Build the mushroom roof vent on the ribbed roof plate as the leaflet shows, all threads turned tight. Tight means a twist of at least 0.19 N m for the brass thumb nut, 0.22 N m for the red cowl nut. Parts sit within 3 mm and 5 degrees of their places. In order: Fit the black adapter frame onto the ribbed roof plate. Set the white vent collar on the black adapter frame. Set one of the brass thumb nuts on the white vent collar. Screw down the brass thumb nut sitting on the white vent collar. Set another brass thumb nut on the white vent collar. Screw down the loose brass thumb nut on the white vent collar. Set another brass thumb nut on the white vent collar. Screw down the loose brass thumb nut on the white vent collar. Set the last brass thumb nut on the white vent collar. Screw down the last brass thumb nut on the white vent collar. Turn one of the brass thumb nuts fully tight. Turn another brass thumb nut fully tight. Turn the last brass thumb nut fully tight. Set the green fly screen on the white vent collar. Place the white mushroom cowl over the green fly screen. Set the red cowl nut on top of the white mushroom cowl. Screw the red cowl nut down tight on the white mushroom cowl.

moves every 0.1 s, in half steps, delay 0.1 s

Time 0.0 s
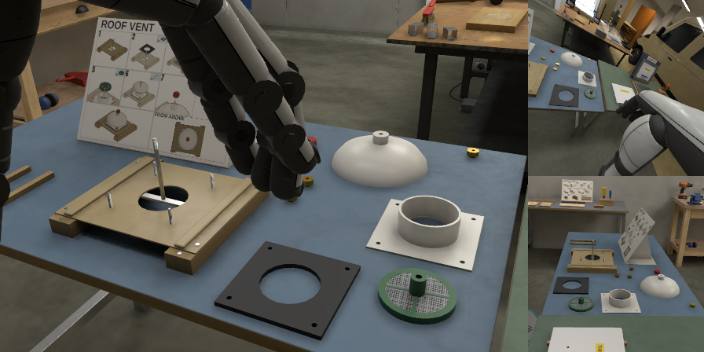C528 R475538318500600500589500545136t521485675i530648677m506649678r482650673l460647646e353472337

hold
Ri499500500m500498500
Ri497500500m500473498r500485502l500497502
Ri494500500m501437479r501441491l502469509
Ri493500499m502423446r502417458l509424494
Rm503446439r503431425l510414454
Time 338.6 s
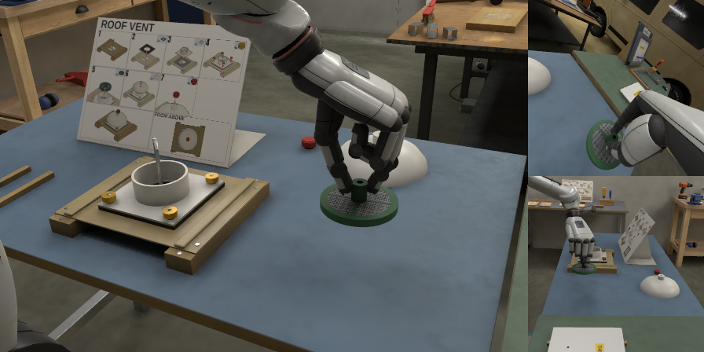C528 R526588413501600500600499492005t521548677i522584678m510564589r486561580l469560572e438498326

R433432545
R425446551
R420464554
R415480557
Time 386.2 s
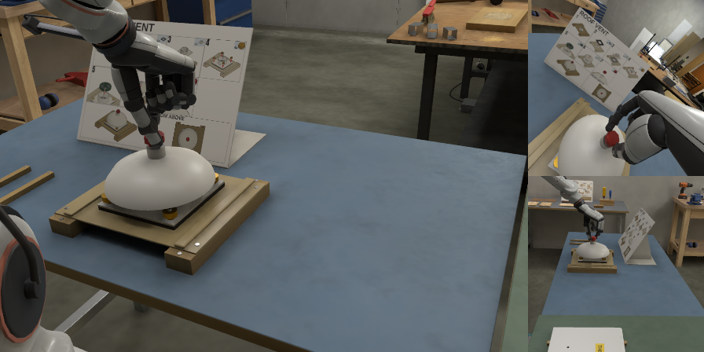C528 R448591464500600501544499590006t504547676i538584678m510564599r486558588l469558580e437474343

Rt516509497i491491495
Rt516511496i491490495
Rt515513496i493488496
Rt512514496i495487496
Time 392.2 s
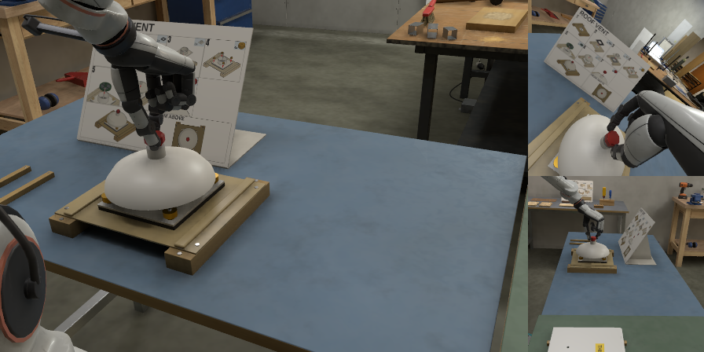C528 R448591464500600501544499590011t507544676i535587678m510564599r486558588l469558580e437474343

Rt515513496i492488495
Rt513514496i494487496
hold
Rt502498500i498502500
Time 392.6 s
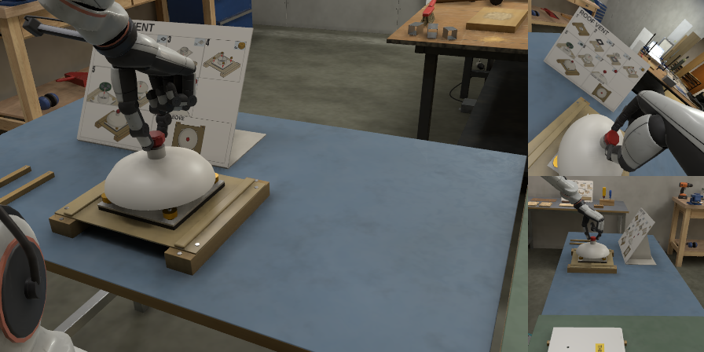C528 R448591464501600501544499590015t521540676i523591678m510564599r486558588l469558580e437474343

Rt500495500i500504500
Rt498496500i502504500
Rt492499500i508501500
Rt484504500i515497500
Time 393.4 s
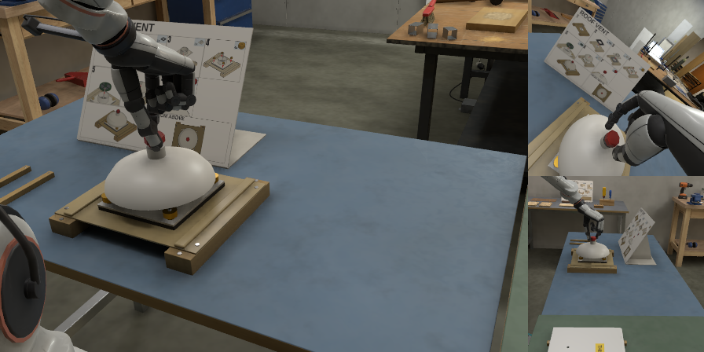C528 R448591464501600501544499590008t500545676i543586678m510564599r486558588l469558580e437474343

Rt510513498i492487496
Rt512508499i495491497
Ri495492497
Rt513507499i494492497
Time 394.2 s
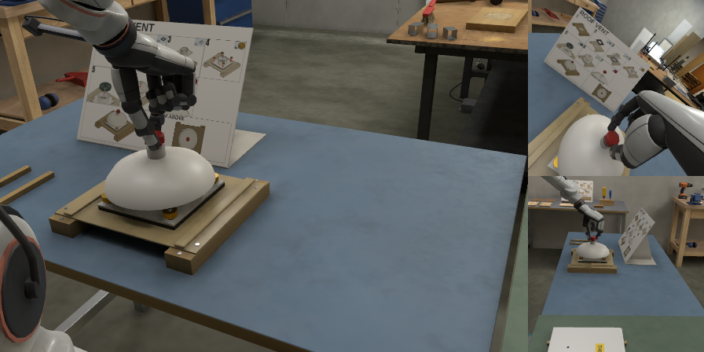C528 R448591464500600501544499590011t510543676i532587678m510564599r486558588l469558580e437474343

Rt514512496i494489496
Ri496488496
Rt504499499i496502499
Rt502496500i498504500
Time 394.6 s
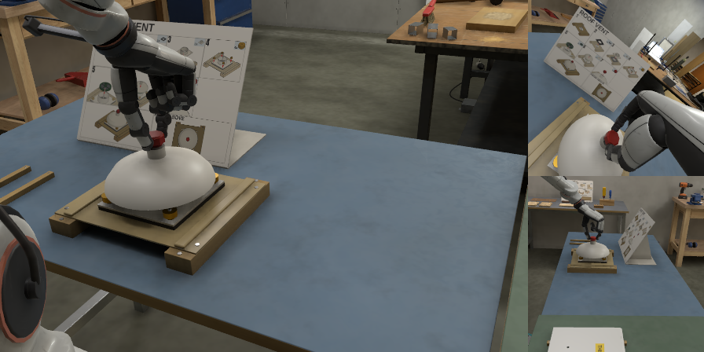C528 R448591464501600501544499590015t520540676i523590678m510564599r486558588l469558580e437474343

Rt501496500i500505500
R501498498t495498500i505503500
Rt487501500i512499500
Rt481507500i517493500
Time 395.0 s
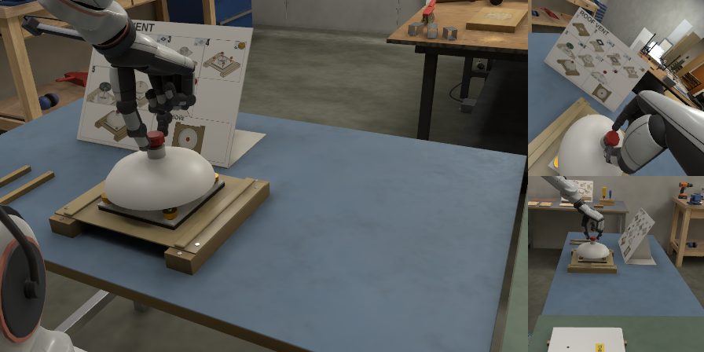C528 R448591464501600501544499590021t518537676i525595678m510564599r486558588l469558580e437474343

Rt483510500i516491500
Rt492510499i508491499
Rt503512499i499489498
Rt510513499i493487497
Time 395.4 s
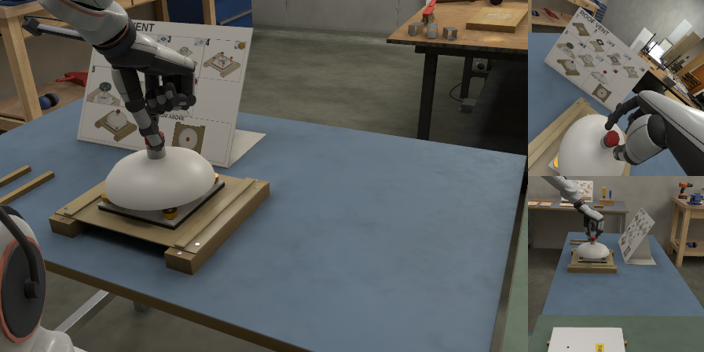C528 R448591464501600501544499590006t500547676i543584677m510564599r486558588l469558580e437474343

Rt512509500
Ri494491497
Rt512507499i494492497
Rt513507498i493492496
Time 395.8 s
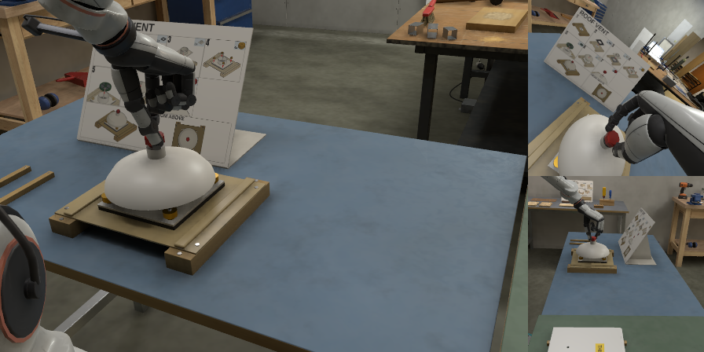C528 R448591464501600501544499590004t503548676i539582678m510564599r486558588l469558580e437474343

Rt515508497i492492496
Rt515509497i491491496
Rt516510497i492490496
Rt515512496i493489496
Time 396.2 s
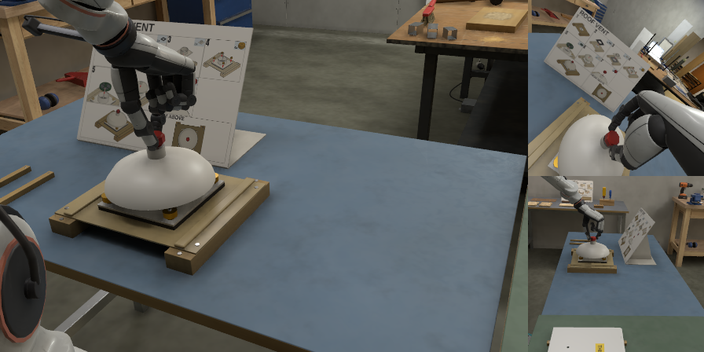C528 R448591464500600501544499590013t511542676i531588678m510564599r486558588l469558580e437474343

Rt513514496i494488496
Rt506500500i495501500
Rt503499500i497503500
Rt502497500i500504500
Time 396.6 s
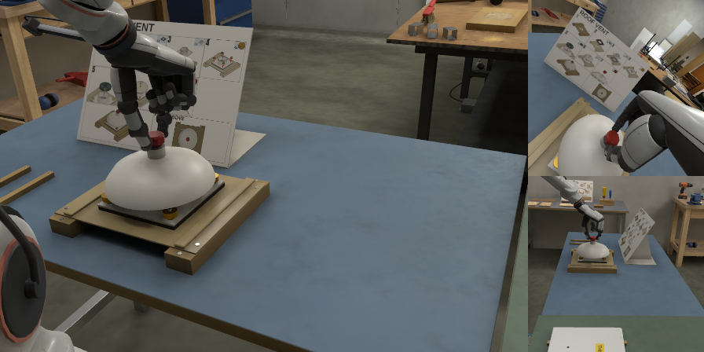C528 R448591464501600501544499590018t520539677i522591678m510564599r486558588l469558580e437474343

Rt499497499i503503499
Rt491500500i510500500
Rt483505500i516496500
Rt481510500i517491500
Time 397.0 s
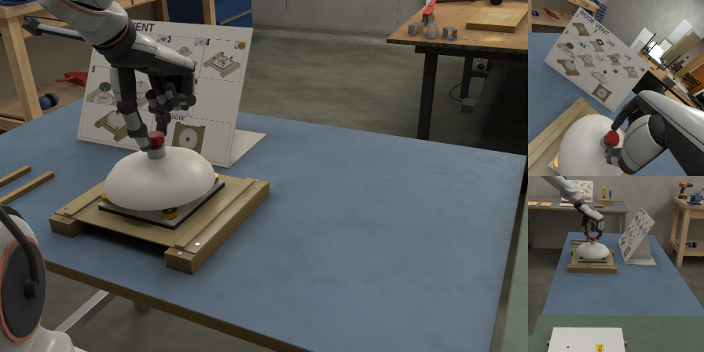C528 R448591464501600501544499590021t515537676i529594678m510564599r486558588l469558580e437474343

Rt488510499i511491499
Rt498511500i502490499
Rt507512499i495488497
Rt510513499i492487497
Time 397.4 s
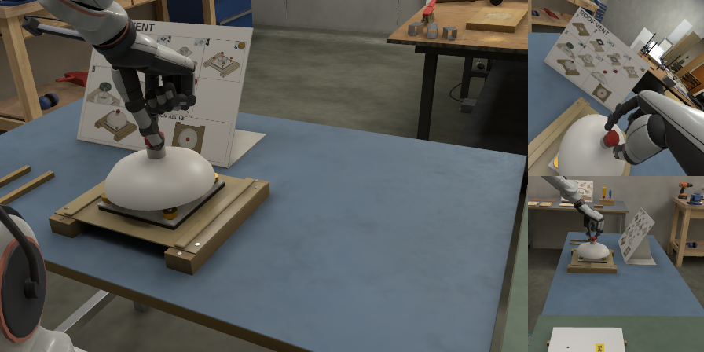C528 R448591464501600500544499590004t501548676i542583677m510564599r486558588l469558580e437474343

Rt512509499i494490497
Rt512508499i494491497
Rt513508498i493491496
Rt515508498i492492496
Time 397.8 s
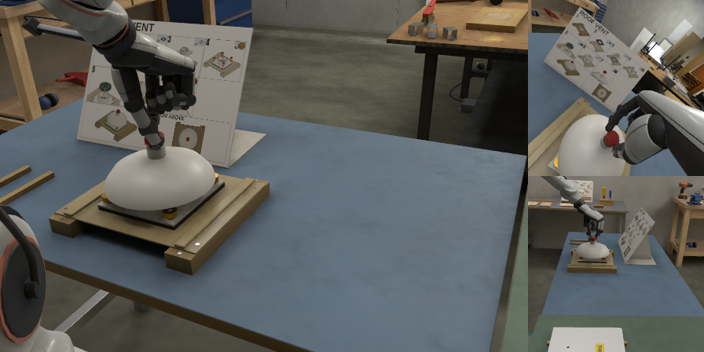C528 R448591464500600501544499590006t504546676i538584678m510564599r486558588l469558580e437474343

Rt516509497i491491496
Rt516510497i491490496
Rt516512496i492489495
Rt513514496i494487496
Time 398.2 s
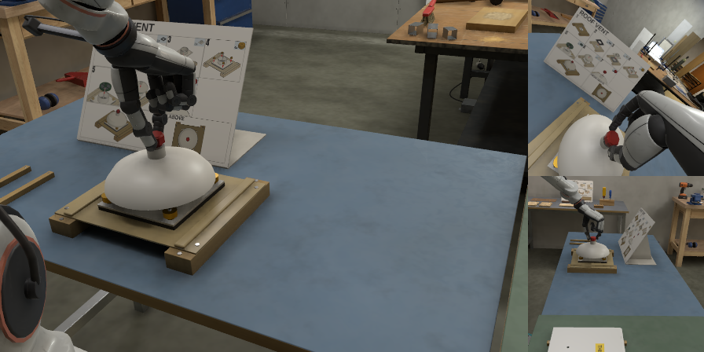C528 R448591464501600501544499590015t514541677i529589678m510564599r486558588l469558580e437474343

Rt510515496i496487496
Rt503499500i497501500
Rt500496500i499504500
Ri501504500
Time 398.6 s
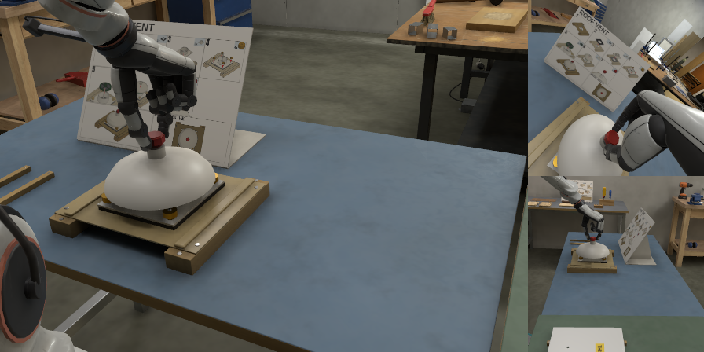C528 R448591464501600501544499590017t522539676i521592678m510564599r486558588l469558580e437474343

Rt493498500i506502500
Rt485503500i514498500
Rt481508500i518493500
Rt484510499i515491499
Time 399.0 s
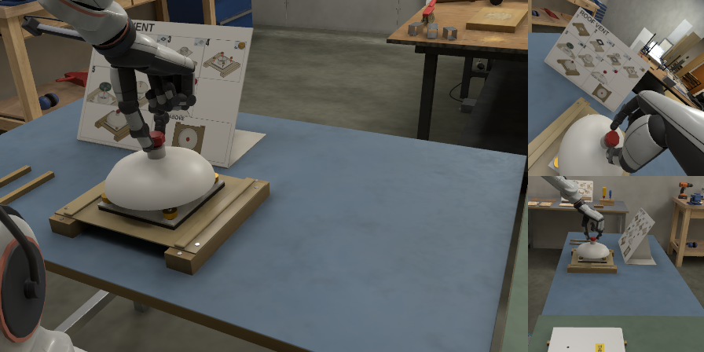C528 R448591464501600501544499590019t510538677i532593678m510564599r486558588l469558580e437474343

Rt495510499i506490499
Rt504512499i497489498
Rt510513499i493487497
Rt512508500i494491498
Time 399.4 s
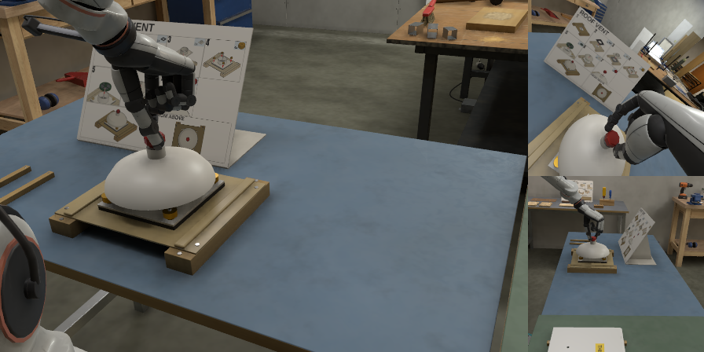C528 R448591464501600500544499590002t502549676i541581677m510564599r486558588l469558580e437474343

Ri494492497
Rt512507499i493492497
R501500498t513508498i493492496
Rt514508497i492492496
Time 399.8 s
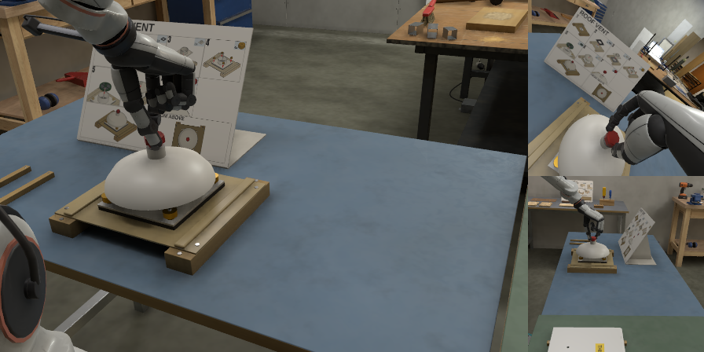C528 R448591464500600501544499590006t505546677i537584678m510564599r486558588l469558580e437474343

Rt515509497i492492496
Rt515511496i492490496
Rt513512496i493489496
Rt511514496i495488496
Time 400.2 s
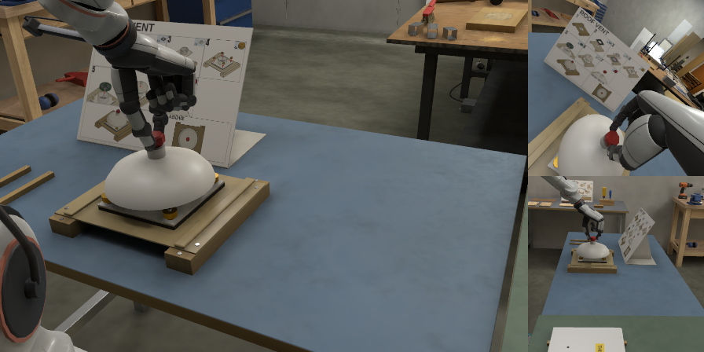C528 R448591464501600501544499590014t516541676i527589678m510564599r486558588l469558580e437474343

Rt505500500i496501500
Rt502497499i498504500
Rt501496499i499505500
Rt497497500i504503500
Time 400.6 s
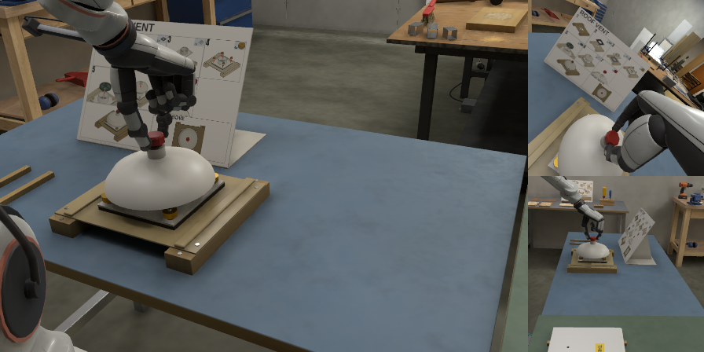C528 R448591464501600501544499590018t521538676i522592678m510564599r486558588l469558580e437474343

Rt489500500i511500500
Rt482506500i517495500
Rt482510500i517491500
Rt490510500i510490500
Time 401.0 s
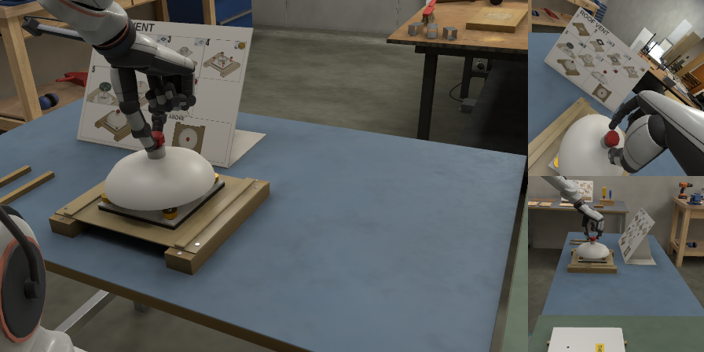C528 R448591464501600501544499590017t506540676i537591678m510564599r486558588l469558580e437474343

Rt500511500i500489499
Rt508513499i493487497
Rt510513498i492487496
Rt511508500i494491497
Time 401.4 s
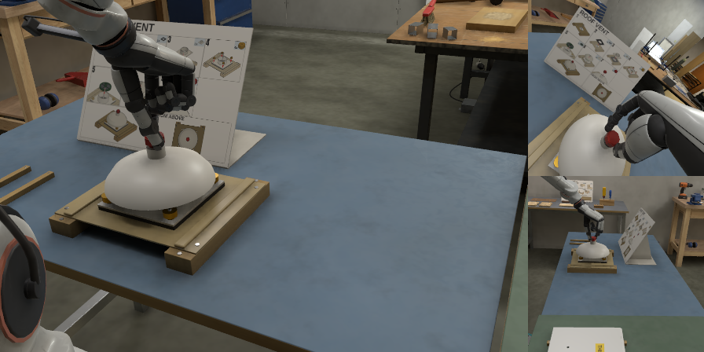C528 R448591464500600501544499590002t502549676i540582678m510564599r486558588l469558580e437474343

Rt512507499i494492496
Rt514507498i494492496
Rt514507498i492492496
Rt515508497i491491496
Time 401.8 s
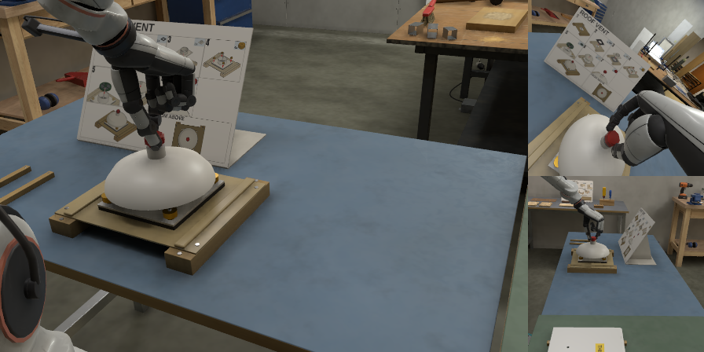C528 R448591464501600501544499590007t506546676i537585678m510564599r486558588l469558580e437474343

Rt515510497i491490496
Rt515512497i492489496
Rt513514496i494488496
Rt512515496
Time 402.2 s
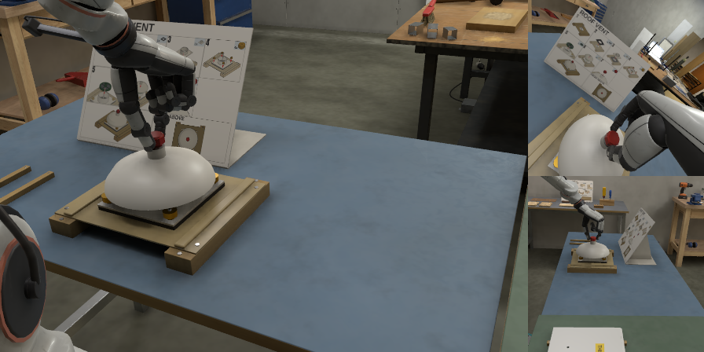C528 R448591464501600501544499590016t517540677i524590678m510564599r486558588l469558580e437474343

Rt504499499i498502499
Rt502496499i500504499
Rt499497500i502504500
Rt492499500i508501500
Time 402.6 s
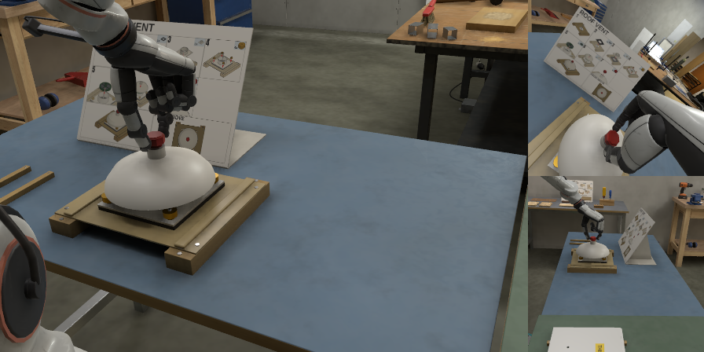C528 R448591464501600501544499590021t521537676i522594677m510564599r486558588l469558580e437474343

Rt484504500i515496500
Rt481509500i518491500
Rt487511500i513490500
Rt496511499i503490499
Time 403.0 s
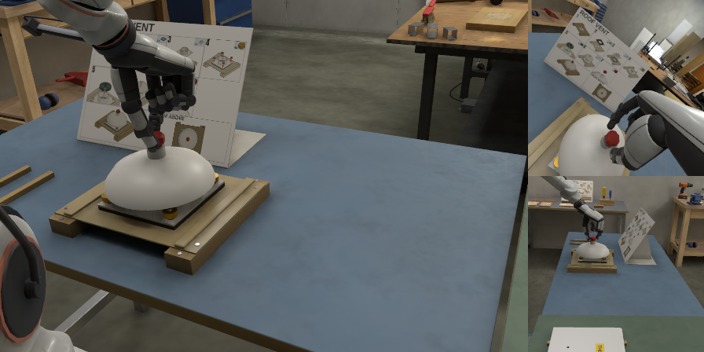C528 R448591464501600501544499590013t503542676i541589678m510564599r486558588l469558580e437474343

Rt506512499i495488498
Rt510513498i492487496
Rt512509500i494490497
Rt512508500i494491497
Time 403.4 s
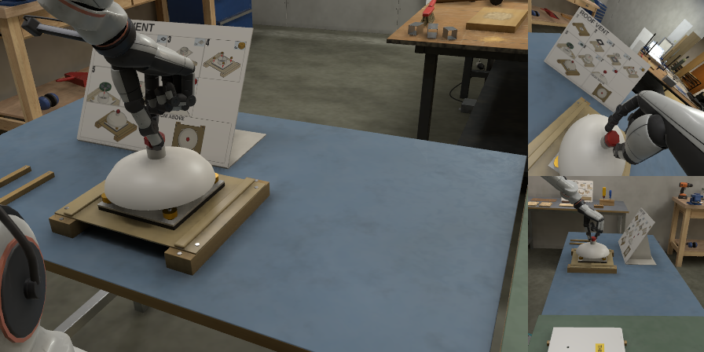C528 R448591464500600501544499590003t501548676i540582678m510564599r486558588l469558580e437474343

Rt513508499i493491497
Rt514509498i492492496
Rt515509497i492491496
Rt515511496i492490495
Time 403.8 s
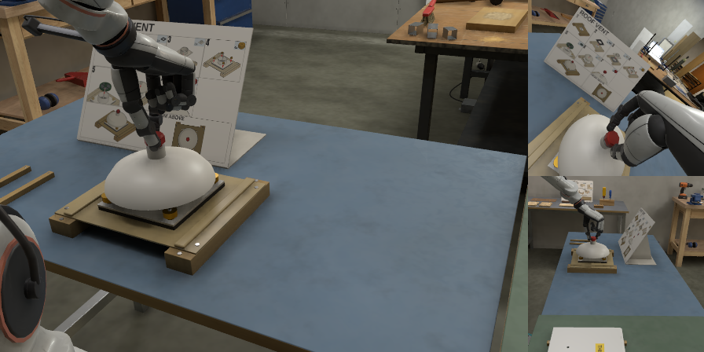C528 R448591464501600501544499590010t508544677i535586678m510564599r486558588l469558580e437474343

Rt514512496i492489495
Rt513513496i493488496
Rt511514496i495487496
Rt504499500i496501500
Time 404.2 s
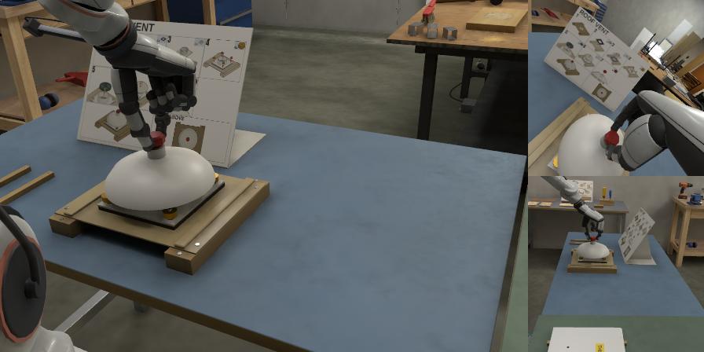C528 R448591464501600501544499590015t519541676i524590678m510564599r486558588l469558580e437474343

Rt501496500i498504500
Rt500495500i500505500
R501498498t495497500i505503500
Rt487501500i513499500
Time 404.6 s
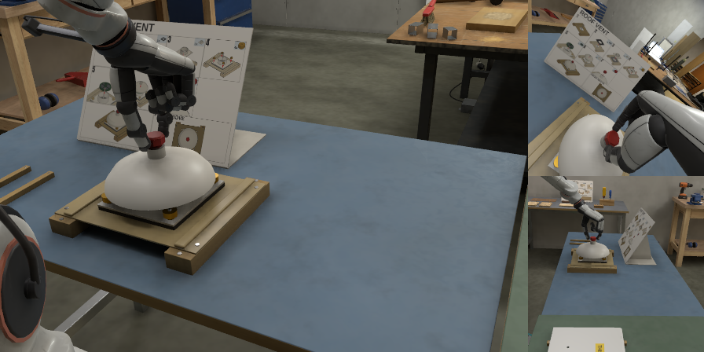C528 R448591464501600501544499590021t521537676i522594678m510564599r486558588l469558580e437474343

Rt481507500i518493500
Rt483510499i516490499
Rt492511499i507490499
Rt502512499i498489498
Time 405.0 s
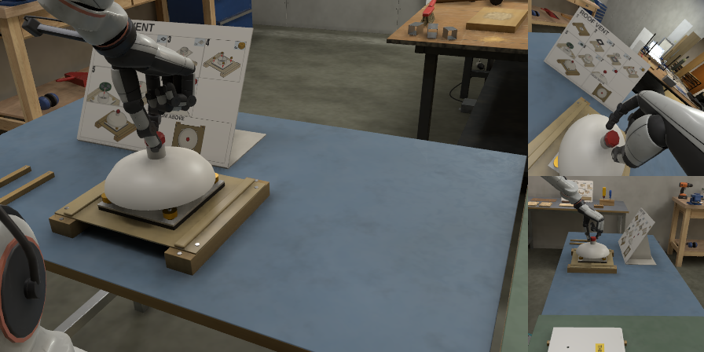C528 R448591464501600501544499590010t501544676i542586678m510564599r486558588l469558580e437474343

Rt509513499i493487497
Rt512508500
Ri495492498
Rt512507499i494492497
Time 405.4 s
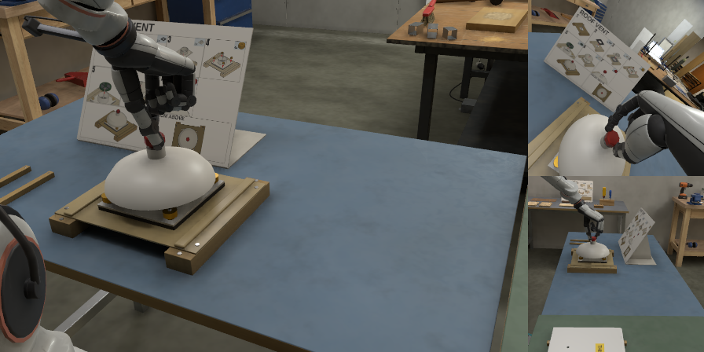C528 R448591464501600501544499590002t503549676i540581678m510564599r486558588l469558580e437474343

Rt513507498i493492496
Rt514508498i492492496
Rt515509497i491492496
Rt515510497i491491496
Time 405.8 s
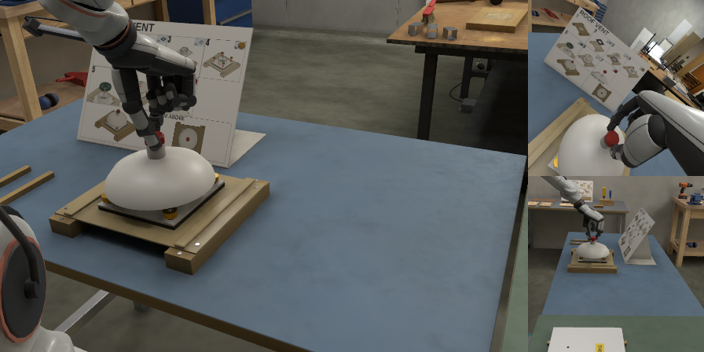C528 R448591464500600501544499590009t508544676i534586678m510564599r486558588l469558580e437474343

Rt514512496i492489496
Rt513513496i495488496
Rt506500500i495501500
Rt504498500i498503500
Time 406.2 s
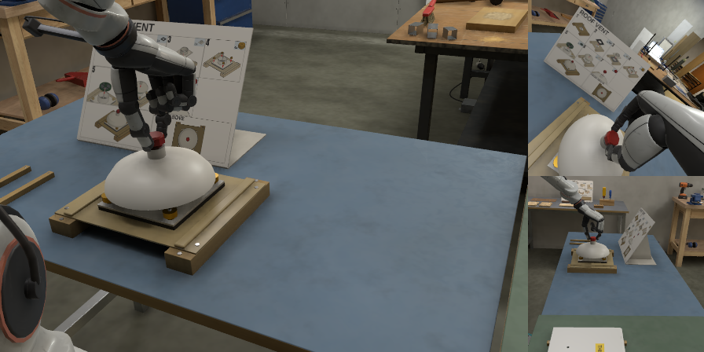C528 R448591464501600501544499590015t519540676i523590678m510564599r486558588l469558580e437474343

Rt502496500i499505500
Rt498497499i502503499
Rt490500500i509501500
Rt482505500i516496500
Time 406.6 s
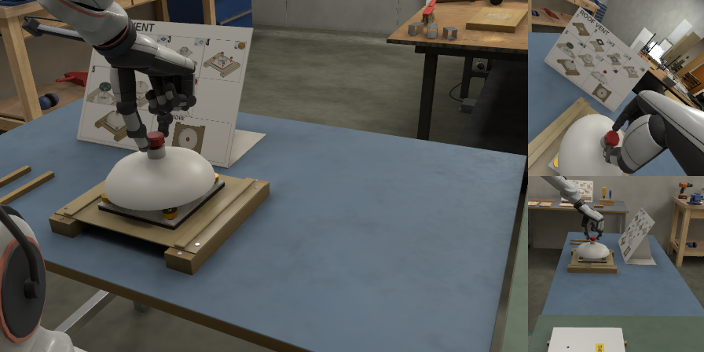C528 R448591464501600501544499590021t520536676i523594678m510564599r486558588l469558580e437474343

Rt481509500i518491500
Rt488510499i511490499
Rt499511499i502490499
Rt508513499i495488498
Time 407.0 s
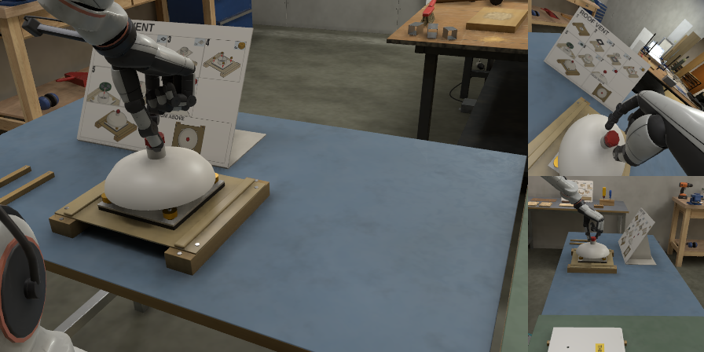C528 R448591464501600501544499590007t500546676i542585677m510564599r486558588l469558580e437474343

Rt511513499i493487497
Rt512508500i494491497
Ri494491497
Rt513507498i493492496
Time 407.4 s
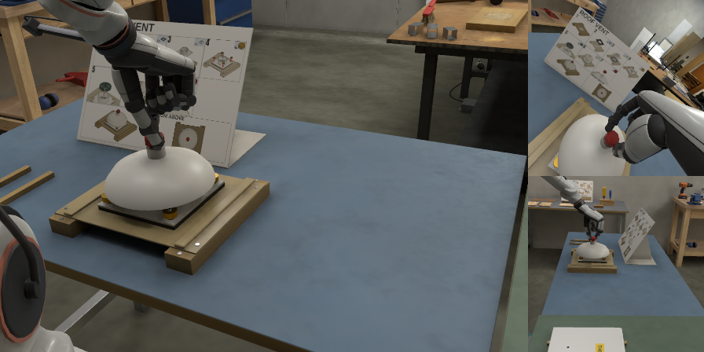C528 R448591464501600501544499590003t503548676i539582678m510564599r486558588l469558580e437474343

Rt514507498i492492496
Rt515508497i491492496
Rt516510497i491491496
Rt516512497i492489496
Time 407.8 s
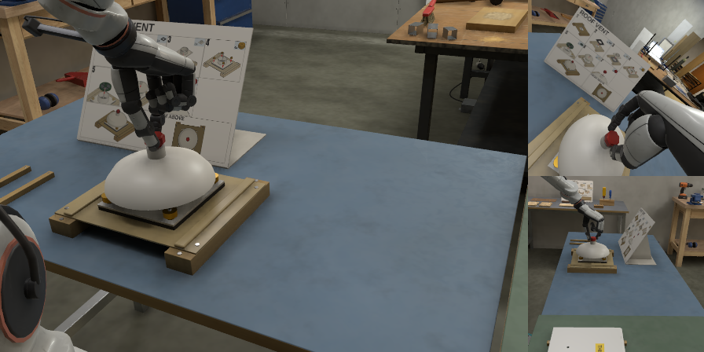C528 R448591464500600501544499590012t509543676i532588678m510564599r486558588l469558580e437474343

Rt514514496i494488496
Rt512515496
Rt504500499i497501499
Rt502497499i499504499
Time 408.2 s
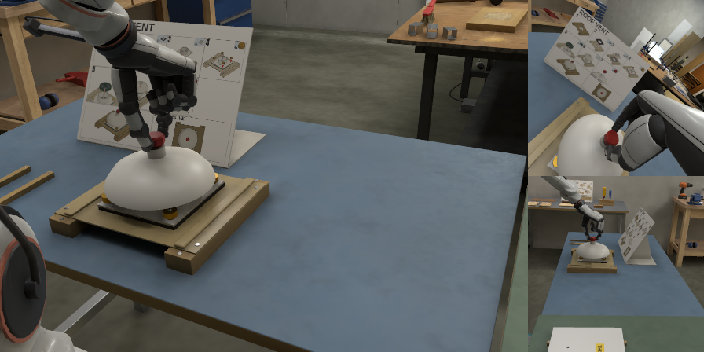C528 R448591464501600501544499590016t521540677i522591678m510564599r486558588l469558580e437474343

Rt500496500i500504500
Rt494498500i506501500
Rt486503500i514497500
Rt481508500i518492500
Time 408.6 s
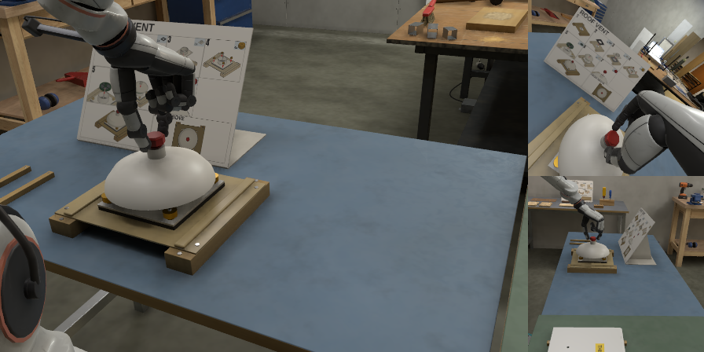C528 R448591464501600501544499590022t517536676i526594678m510564599r486558588l469558580e437474343

Rt484510500i515491500
Rt494510499i506490499
Rt504512499i497489498
Rt510513499i492487497
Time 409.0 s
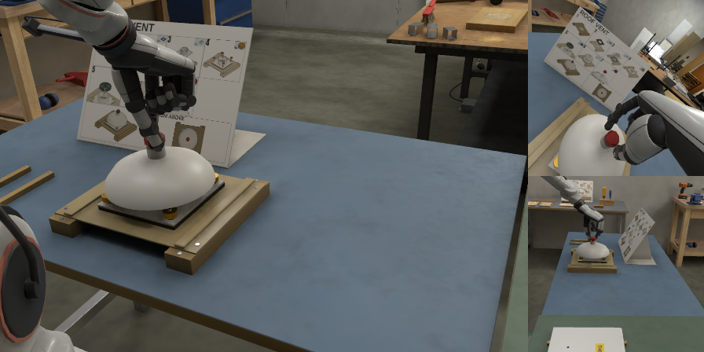C528 R448591464501600501544499590005t500547676i543583677m510564599r486558588l469558580e437474343

Rt512509500
Rt512508499i494491497
Rt513508499i494491497
R501500498t513509498i493492496
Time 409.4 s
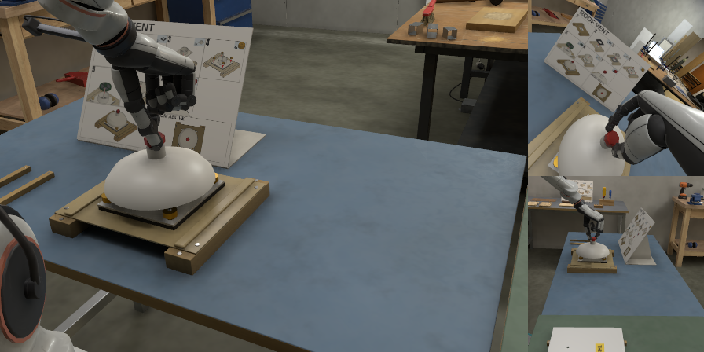C528 R448591464501600501544499590006t504547677i539583678m510564599r486558588l469558580e437474343

Rt514509497i492492495
Rt514510496i491491495
Rt514511496i491490496
Rt513512496i493488496
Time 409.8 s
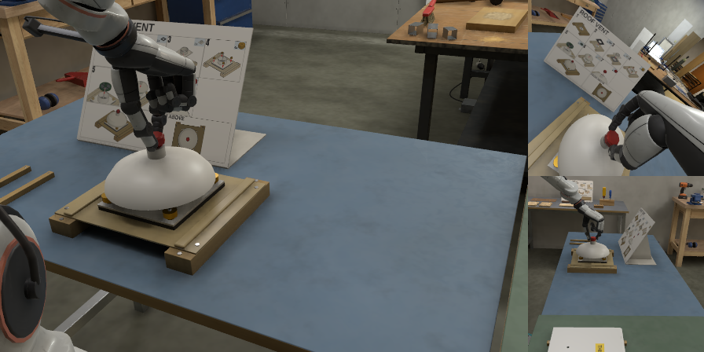C528 R448591464501600501544499590013t513542676i530588678m510564599r486558588l469558580e437474343

Rt511514496i495488496
Rt504500500i496501500
Rt502497500i498504500
Rt501495499i500505500
